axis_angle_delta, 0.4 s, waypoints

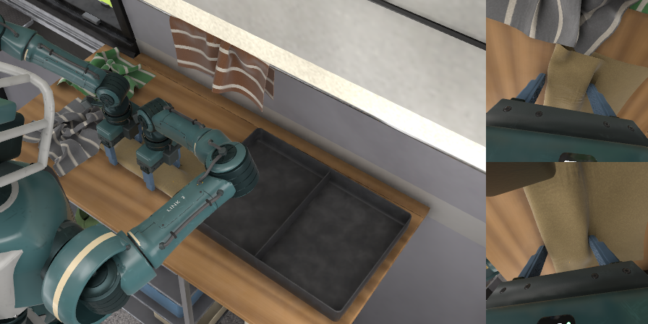R 428 -10 18, 0 0 -100, 100 -2 0, 81. L 431 116 20, 1 0 -100, 100 -1 1, 80. Base. Camera -255 -763 1290, 51 38 -78, 60 -80 0

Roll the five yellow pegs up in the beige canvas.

right position: -0.8 0.0 0.0; rotation: 0.24 0.95 0.21 0.1; gripper: 7.5
left position: -0.6 0.0 0.0; rotation: -0.58 0.33 0.74 0.1; gripper: 7.4
base: 0.0 0.0 0.0
